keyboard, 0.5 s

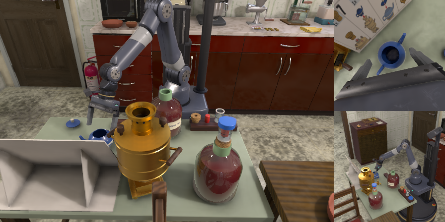R -263 571 729, -21 89 -41, -89 0 47, 110. Base. Camera 672, 1 56 83, 100 -1 0

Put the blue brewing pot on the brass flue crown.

> a2 f3
